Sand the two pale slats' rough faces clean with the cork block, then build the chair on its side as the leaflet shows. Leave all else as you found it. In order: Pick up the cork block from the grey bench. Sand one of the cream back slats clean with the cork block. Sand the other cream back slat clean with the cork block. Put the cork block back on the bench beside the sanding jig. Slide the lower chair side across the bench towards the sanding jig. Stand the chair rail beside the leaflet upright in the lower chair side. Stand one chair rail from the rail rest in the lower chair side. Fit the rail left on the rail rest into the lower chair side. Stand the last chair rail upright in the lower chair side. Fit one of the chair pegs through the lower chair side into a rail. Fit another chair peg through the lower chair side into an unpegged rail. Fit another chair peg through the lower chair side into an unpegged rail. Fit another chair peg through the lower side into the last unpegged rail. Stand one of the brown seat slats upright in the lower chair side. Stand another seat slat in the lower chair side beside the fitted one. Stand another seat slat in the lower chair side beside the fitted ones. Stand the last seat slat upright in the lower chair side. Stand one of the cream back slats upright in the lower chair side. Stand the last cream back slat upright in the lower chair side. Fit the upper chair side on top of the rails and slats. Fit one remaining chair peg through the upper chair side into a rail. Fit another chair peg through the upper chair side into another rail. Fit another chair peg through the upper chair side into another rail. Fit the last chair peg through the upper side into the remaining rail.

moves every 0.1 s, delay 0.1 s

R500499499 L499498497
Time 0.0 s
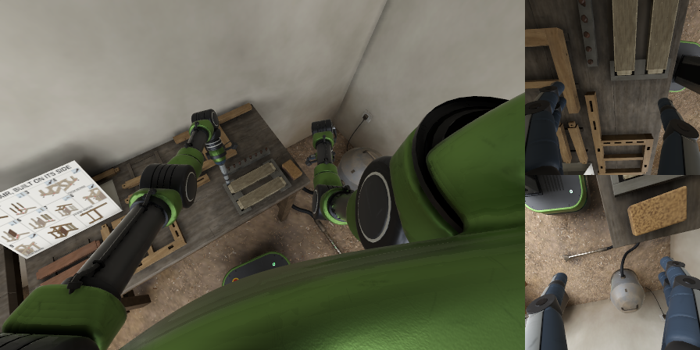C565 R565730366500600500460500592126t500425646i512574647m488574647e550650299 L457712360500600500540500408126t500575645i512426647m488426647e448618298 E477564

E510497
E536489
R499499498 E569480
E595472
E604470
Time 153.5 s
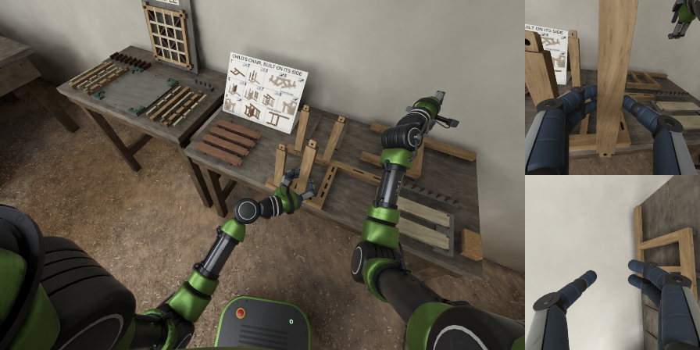C555 R639620394573544553481587454044t500469645i512530646m488529646e571646282 L539657355555511583583495445028t500519644i512475645m488475646e445659248 E508555

L530535511512488500500
L520525506507491501500
hold
hold
hold
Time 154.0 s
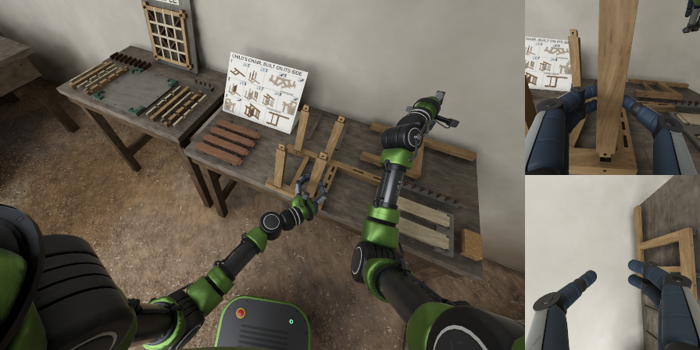C555 R639620394573544553481587454044t500469645i512530646m488529646e571646281 L548668359543499590590501457028t500519644i512475645m488475646e449659253 E508555

hold
hold
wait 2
L500499500
hold
hold
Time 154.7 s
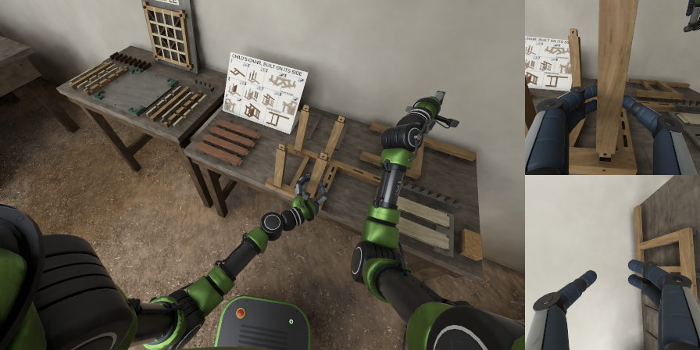C555 R639620394573544553481587454044t500469645i512530646m488529646e571646281 L548668359543500590590501457028t500519644i512475645m488475646e450659253 E508555

hold
L499501498
hold
L499502497t500476490i500523491m500526490
L499500498
hold
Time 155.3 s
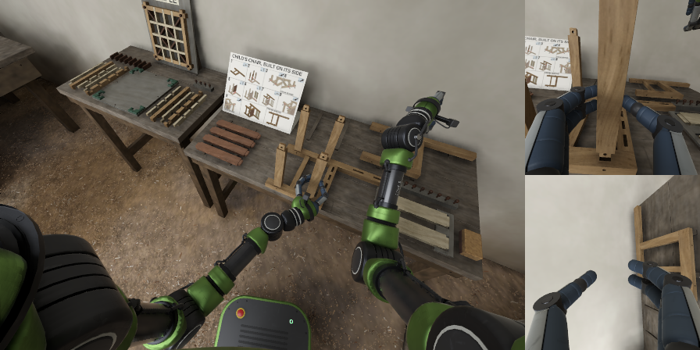C555 R639620394573544553481587454044t500469645i512530646m488529646e571646281 L548669359543500590590501457028t500520644i512475645m488475646e449659253 E508555

hold
hold
L499499499499501500500
L499500499499502500500
L498502500
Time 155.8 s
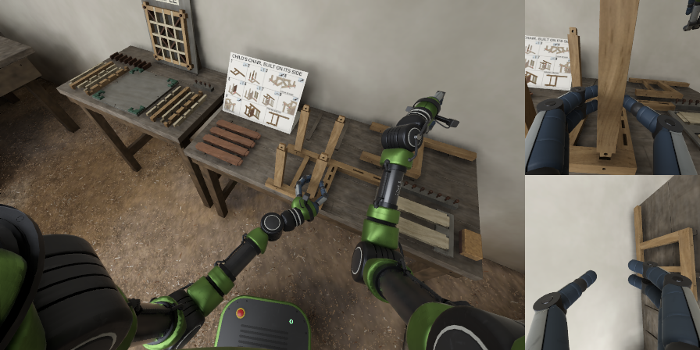C555 R639620394573544553481587454044t500469645i512530646m488529646e571646281 L548669359544500590590500456028t500520644i512475645m488475646e449659253 E508555

L498504500499501500500
L499505500
L499506499
L499506499
L499507499
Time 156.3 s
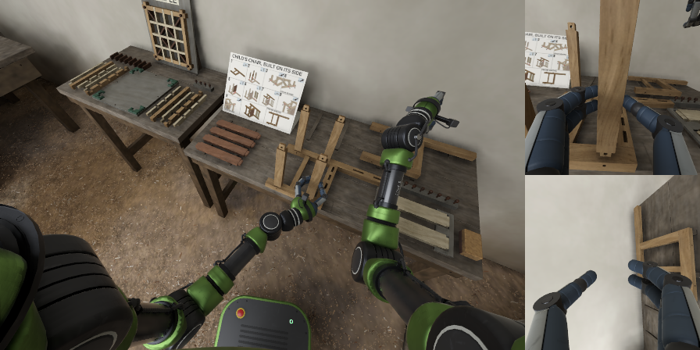C555 R639620394573544553481587454044t500469645i512530646m488529646e571646281 L548671359545501589589500455028t500520644i512475645m488475646e449659253 E508555

L499506499
L500506499
L500506499
L499507499
L499507499
